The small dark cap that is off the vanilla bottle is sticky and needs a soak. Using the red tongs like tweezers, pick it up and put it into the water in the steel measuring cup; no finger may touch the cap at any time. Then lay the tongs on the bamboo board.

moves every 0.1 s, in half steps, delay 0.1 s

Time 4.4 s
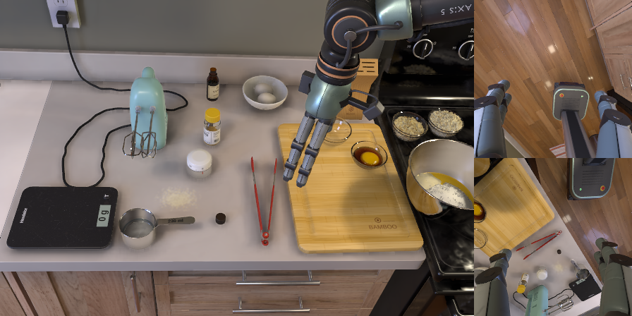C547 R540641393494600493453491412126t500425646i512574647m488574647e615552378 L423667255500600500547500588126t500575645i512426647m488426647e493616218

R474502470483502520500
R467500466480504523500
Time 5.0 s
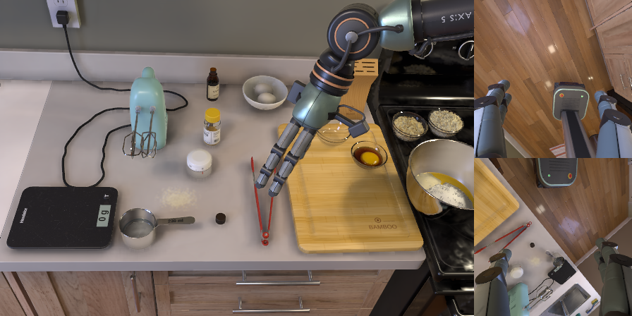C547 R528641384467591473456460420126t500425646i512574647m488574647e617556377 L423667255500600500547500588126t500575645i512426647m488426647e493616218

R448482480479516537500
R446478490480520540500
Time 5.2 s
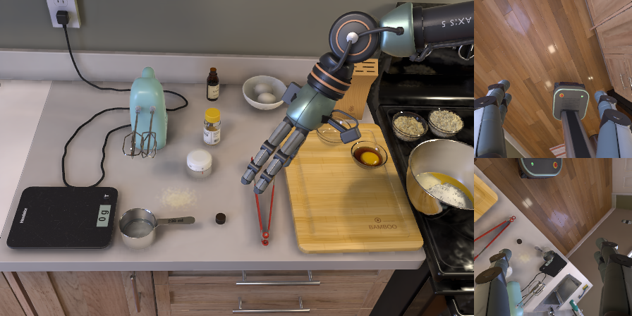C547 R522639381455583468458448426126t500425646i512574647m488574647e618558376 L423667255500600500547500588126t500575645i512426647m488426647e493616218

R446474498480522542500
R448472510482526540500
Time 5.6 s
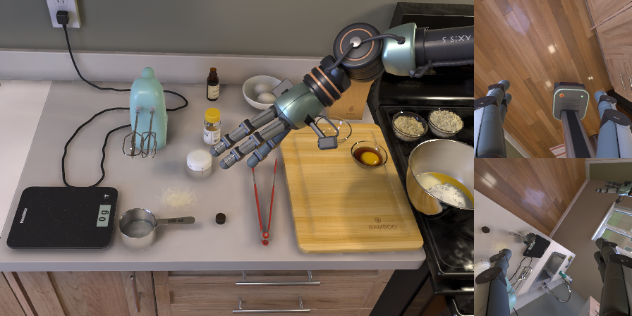C547 R509634383427560468465427442126t500425646i512574647m488574647e620567373 L423667255500600500547500588126t500575645i512426647m488426647e493616218

R468478546486542535500
R476484557485546533500
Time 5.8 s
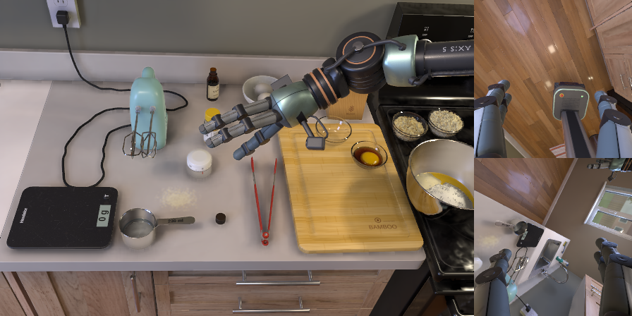C547 R505631388416548476468419451126t500425646i512574647m488574647e621572371 L423667255500600500547500588126t500575645i512426647m488426647e493616218

R490496568485550526500
R502506575486552523500
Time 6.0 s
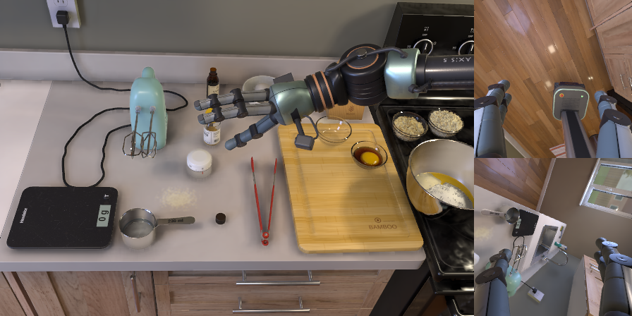C547 R502630395408537489470413462126t500425646i512574647m488574647e622576369 L423667255500600500547500588126t500575645i512426647m488426647e493616218

R514522577484554516500
R526538572482556509500
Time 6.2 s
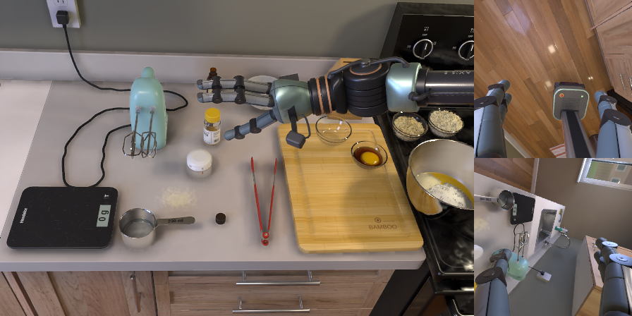C547 R503631404405530506470409473126t500425646i512574647m488574647e622581366 L423667255500600500547500588126t500575645i512426647m488426647e493616218

R538554568480556504500
R550570557475554498500
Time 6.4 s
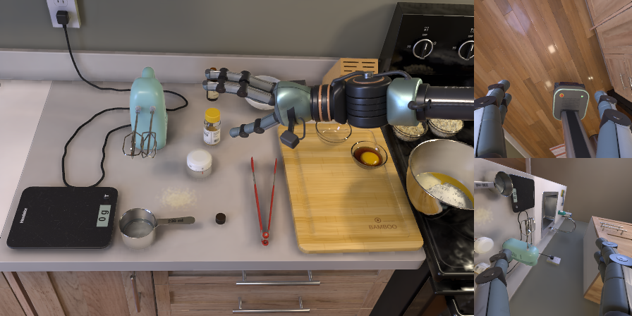C547 R506636412407529523468406486126t500425646i512574647m488574647e623586363 L423667255500600500547500588126t500575645i512426647m488426647e493616218

R557584545473552493500
R560596529471548486500
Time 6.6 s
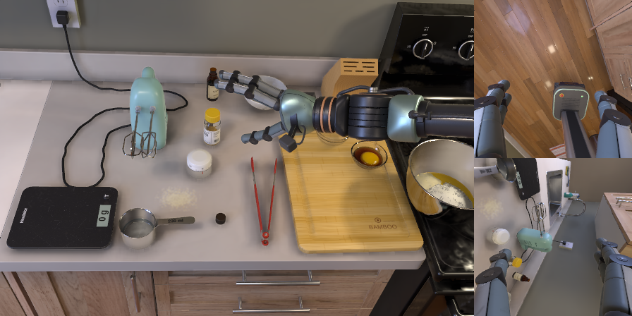C547 R512645419413533538465406502126t500425646i512574647m488574647e623590359 L423667255500600500547500588126t500575645i512426647m488426647e493616218

R561606512469544479500
R559608499470536471500
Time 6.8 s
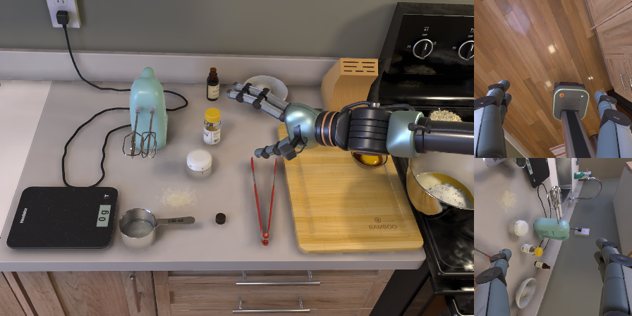C547 R518656422423543548461410519126t500425646i512574647m488574647e623595355 L423667255500600500547500588126t500575645i512426647m488426647e493616218

R545594492474524464500
R528568493482510458500
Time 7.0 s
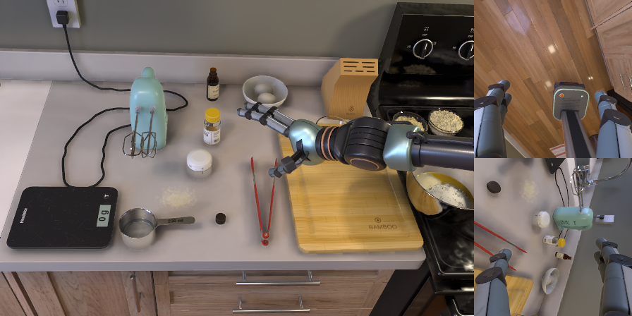C547 R525669422435556551454417533126t500425646i512574647m488574647e621599352 L423667255500600500547500588126t500575645i512426647m488426647e493616218

R514544496489500456500
R506524500496492456500
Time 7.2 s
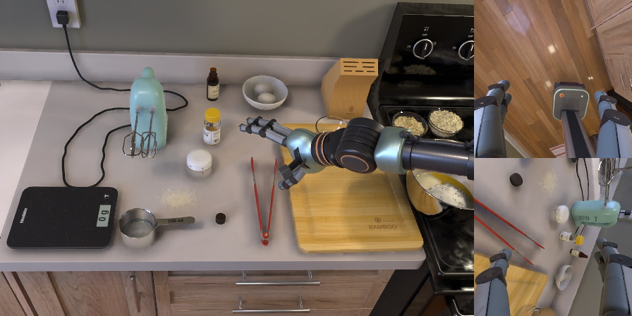C547 R527676422446569548443428539126t500425646i512574647m488574647e619602350 L423667255500600500547500588126t500575645i512426647m488426647e493616218

R504510501497488459500
R503502499494486460500
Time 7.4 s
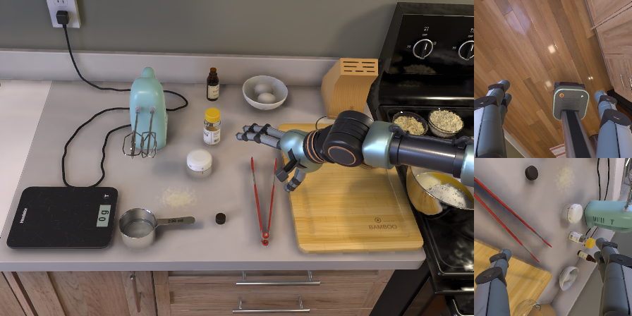C547 R528678422455577545431438537126t500425646i512574647m488574647e615604351 L423667255500600500547500588126t500575645i512426647m488426647e493616218

R502498494493484464500
R501494490491482465500
